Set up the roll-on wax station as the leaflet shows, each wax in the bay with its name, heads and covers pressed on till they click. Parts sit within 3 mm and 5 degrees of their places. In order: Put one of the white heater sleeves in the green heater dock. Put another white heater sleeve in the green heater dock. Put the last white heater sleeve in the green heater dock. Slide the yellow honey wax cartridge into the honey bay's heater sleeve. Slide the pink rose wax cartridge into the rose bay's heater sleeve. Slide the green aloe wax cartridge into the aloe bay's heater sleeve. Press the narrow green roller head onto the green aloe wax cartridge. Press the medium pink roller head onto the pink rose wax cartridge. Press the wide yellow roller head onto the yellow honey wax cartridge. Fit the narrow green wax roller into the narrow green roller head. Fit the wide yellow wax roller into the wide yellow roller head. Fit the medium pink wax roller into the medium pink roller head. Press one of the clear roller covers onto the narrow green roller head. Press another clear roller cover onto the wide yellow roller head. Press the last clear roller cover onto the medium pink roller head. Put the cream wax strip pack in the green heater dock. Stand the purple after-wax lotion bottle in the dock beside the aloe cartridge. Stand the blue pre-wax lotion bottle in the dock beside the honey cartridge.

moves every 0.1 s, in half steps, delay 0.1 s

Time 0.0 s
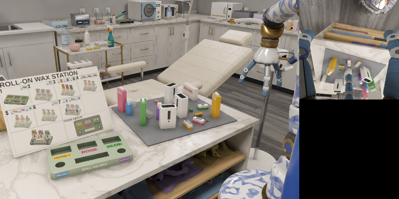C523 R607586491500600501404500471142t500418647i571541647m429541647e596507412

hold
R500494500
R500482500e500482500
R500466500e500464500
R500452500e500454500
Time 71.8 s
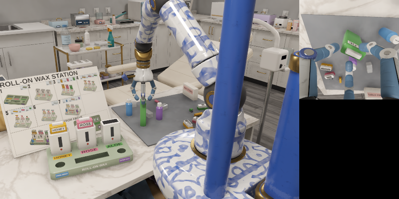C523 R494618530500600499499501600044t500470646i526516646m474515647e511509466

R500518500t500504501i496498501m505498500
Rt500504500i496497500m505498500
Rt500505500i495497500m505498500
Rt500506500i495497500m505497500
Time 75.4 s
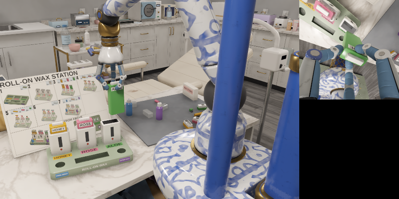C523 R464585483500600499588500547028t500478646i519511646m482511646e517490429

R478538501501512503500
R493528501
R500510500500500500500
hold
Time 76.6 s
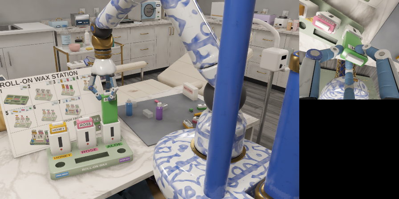C523 R459596484499600501592501539028t500478646i519512646m482511646e509495431

hold
hold
hold
R502516501m516494492
R502538501
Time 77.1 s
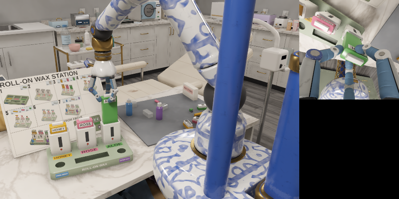C523 R459597484499600501592501539028t500478646i519512646m482511646e508495431

R500554500
R500560500
R500558500
R500550500
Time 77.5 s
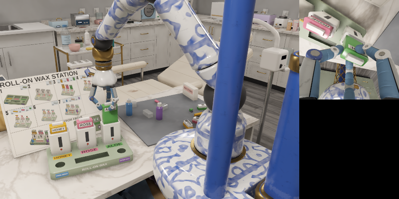C523 R459609484499600501592500539028t500479646i519512646m482511646e502500434

R503540499
R503532499
R500518500
hold
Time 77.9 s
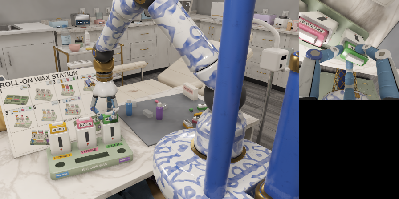C523 R459617484499600501592500539028t500479646i519512646m482511646e499503435

hold
Rt500507497i488494495m512495495
Rt500502499i496498498m504498498
Rt500499500i501500500m499500500
Rt500499500i501501500m499501500
Rt500498500i501501500m499501500
Rt500498500i501501500m498501500
Rt500494500i505503500m495503500
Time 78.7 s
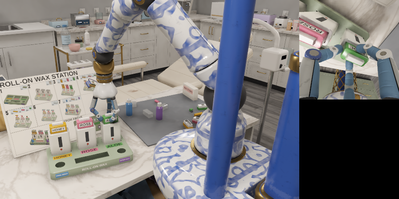C523 R459617484499600501592500539032t500476646i522513647m480512646e499503435

Rt500493500i506503500m493504500
Rm495503500
Ri502501500m497501500
R502496501
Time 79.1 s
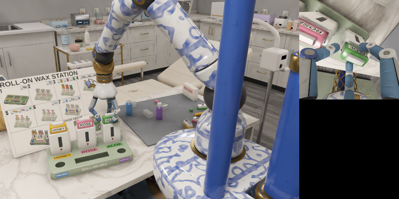C523 R459617484499600501592500539046t500469646i527516647m474516646e499503435

R502474501
R505448504
R522430519
R543430536
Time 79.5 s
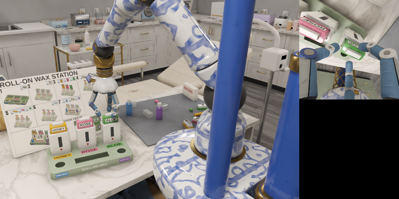C523 R460610485499600501592501540046t500469646i527516647m473516646e502500434

R564452554498504499500t500499500
R575482564
R581506569499504497500
R581518569501504498500
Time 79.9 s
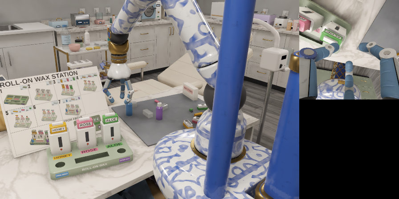C523 R473602496499600500593501538047t500468646i527516647m473516646e510496437

R581524569500504500500e503510538
R581524569500504500500
R579524568501504498500
R580524566501506498500
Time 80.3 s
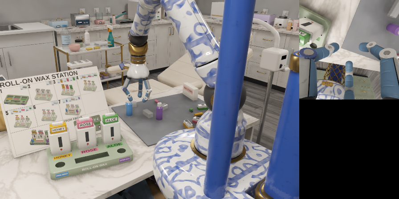C523 R493608512500600500594500535047t500468646i527516647m473516646e511498448

R582526567
R581526569502504501500
R581524569502504501500
R579524568500504500500
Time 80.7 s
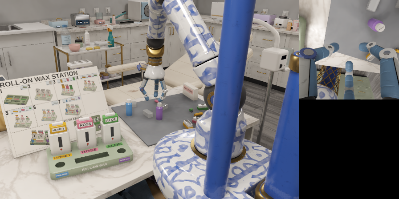C523 R510613527500600500595500532047t500468646i527516647m473516646e514503461

R580526566500504500500
R580526566502504501500
R582524567502504501500
R581524569501504498500
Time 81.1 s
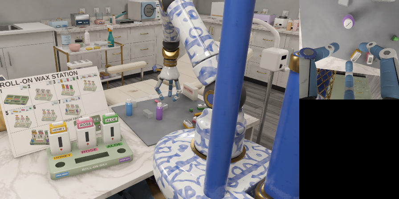C523 R527618541499600500596501529047t500468646i527516647m473516646e520511474

R579524568501504498500
R578524567502504501500
R579524568502504501500
R582526567502504501500
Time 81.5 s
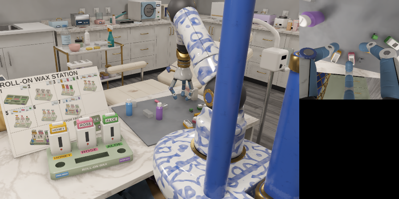C523 R542623553500600499596501526047t500468646i527516647m473516646e526518483

R581528569503504499500
R579528568503504499500
R577532564502504501500
R570538559502504501500
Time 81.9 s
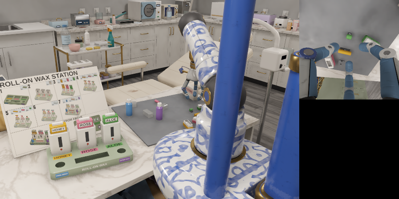C523 R559629567500600499597500524047t500468646i527516647m473516646e537532495

R551542542
R528542525503502499500
R510526511
hold
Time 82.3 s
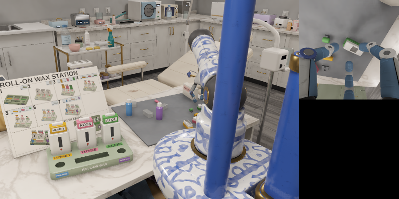C523 R569637575500600499598500522047t500468646i527516647m473516646e548547501

R499498502
hold
hold
R501514498500498500500t500502500i497498500m502499500
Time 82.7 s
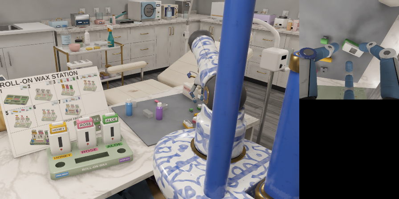C523 R569638575500600500598500522047t500468646i527516647m473516646e548548501

R502528496500496500500t500504500i496497500m504498500
R503532497i496497500
R501526498t500504500i495497500m504498500
R500516500t500504500i495497500m504498500
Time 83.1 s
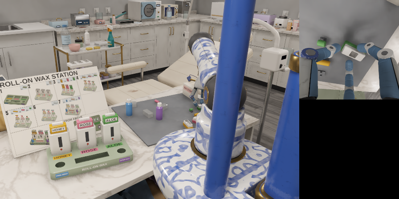C523 R569643575500600500597500524039t500472646i523513647m476514646e548551502

Rt500504500i495497500m504498500
Rt500504500i495497500m504498500
Rt500504500i495497499m504497500
Rt500504500i495497499m504497500
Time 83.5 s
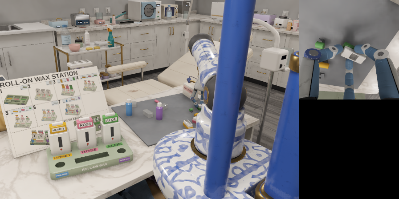C523 R569644575500600500597500523028t500477646i518510647m481512646e548552502

Rt500504501i499500500m500499500
Rt500502499i496498498m504498498
Rt500505497i492495496m508496496
Rt500507496i488493494m512493494
Rm511494495
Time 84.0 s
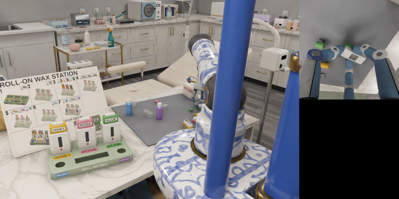C523 R569644575500600500597500523024t500479646i516509646m482510646e548552502

R500488500
R500474500m511495495
R500462500i489495495
R500460500
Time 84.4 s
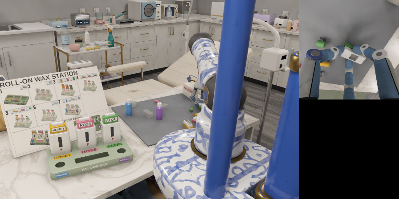C523 R569641575500600500597500523024t500479646i516509646m482510646e548549502

R500474500
hold
R500498500
hold
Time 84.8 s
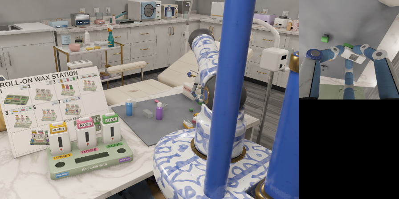C523 R569636575500600500597500523024t500480646i516509646m482510646e548547501

R497498497
R481492483500498500500
R460484467
R439474449500498500500
R427468437
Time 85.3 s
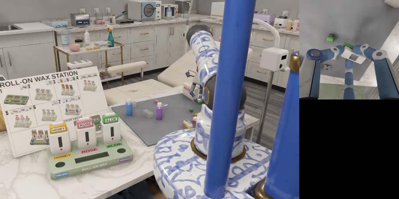C523 R565635572500600500597500524024t500480646i516509646m482510646e544541499

R422466433498496499500i488495495m512496495e433426453
R422466433498496499500
R421466432498496499500
R422466433498496499500
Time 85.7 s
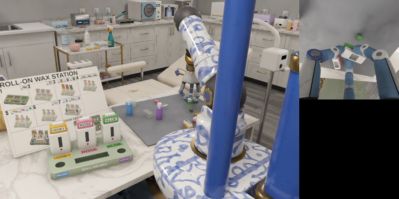C523 R548627557500600501596500526024t500480645i516509647m482511646e528522487

R421466432
R422468433498498499500
R422468433498496499500t500505498i487496494
R421466432498496499500
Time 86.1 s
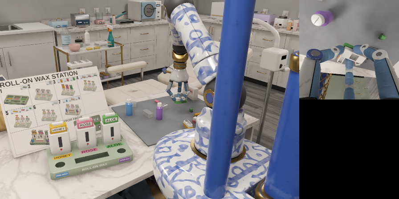C523 R531621542501600501596499529024t500480645i516509647m482511646e520511474

R421466432
R421466432498498499500
R420468434498496499500
R422468435498496499500
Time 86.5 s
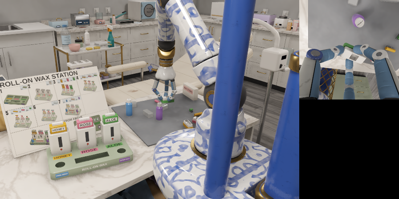C523 R516615530501600501595499530024t500480645i516509647m482511646e516504463

R422468433498498499500
R422466433498496499500
R421468432
R422468433498496499500
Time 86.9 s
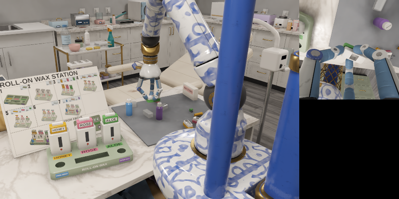C523 R497607514501600501594498534024t500480645i516509647m482511646e512497448

R422468433
R422468435500498500500
R422468435500496500500
R422470433498496499500
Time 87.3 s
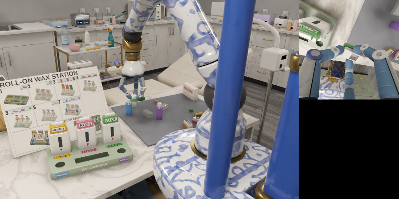C523 R481600500502600501594498535024t500480645i516509647m482511646e512494437

R422476433i486496493
R425486436498498499500
R444504453
R465518471500498500500
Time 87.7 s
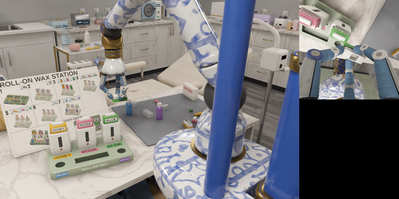C523 R465596486503600500593497537024t500480645i516509647m482510646e508495431

R484518486
hold
hold
hold
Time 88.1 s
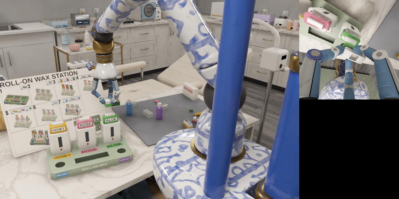C523 R462599484503600501593497538024t500480645i516509647m482510646e507496431

R490518502t500506498i484495492m516495493
R482534505501498503500t500511496i480493489m520493490
R485538504t500511495i479492488m521492489
R495530502
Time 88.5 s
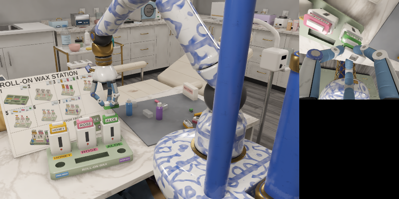C523 R459604484502600501592498539023t500481645i516509647m482511646e503499432

R500522500500500500500t500511495i481489489m519489490
R500518500t500511495
R500516500
R502514501
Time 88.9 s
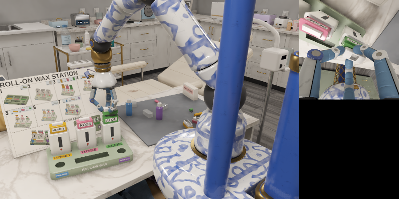C523 R459608484502600501592498539022t500482645i516508646m482510646e502500433

R502518501
R502522501
R502524501i481492489m520492489
R502526501i481492490m519492490
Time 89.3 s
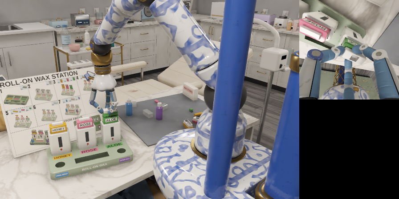C523 R459610484502600501592498539021t500482645i516507646m481508646e501501433

R502522501
R503524499
R503526499
R503524499
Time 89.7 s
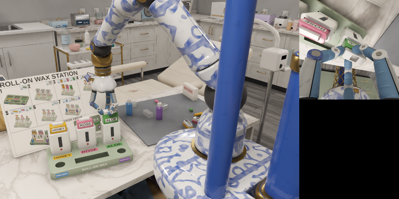C523 R459611485501600501592498539021t500482645i516507645m481508645e500501434

R502516501
R502508501
hold
R503508499
hold
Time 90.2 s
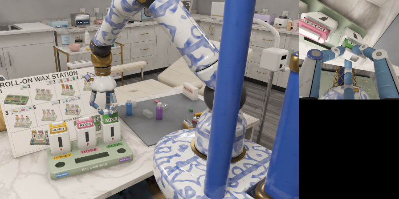C523 R459611485502600501592498539021t500482645i516507646m481508646e500501434

hold
R502504501t500509496i483492491m518492491
R502498501t500507497i485493492m516493493
R502492501t500506498i487494494m514494494
R502484501t500505498i488495494m513495494
R500480500t500504498m512495494
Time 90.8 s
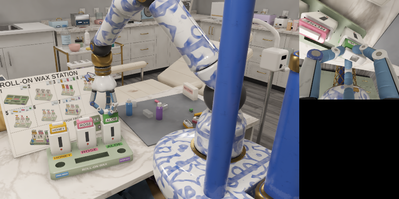C523 R459610485502600501592498539021t500482645i516507646m482508646e501501434

R500480500i489496494m511496495e503496488
Ri489496495e500498489
Rt500504499m510496496
R500498500t500503499i490496495
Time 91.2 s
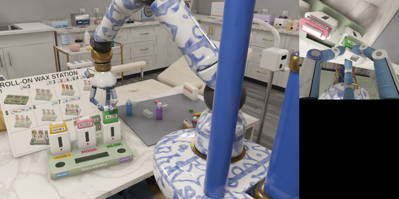C523 R459607485502600501592498539021t500482645i516507646m482508646e502500432

hold
hold
R500508500
R500516500i490497496m509496496
R500516500
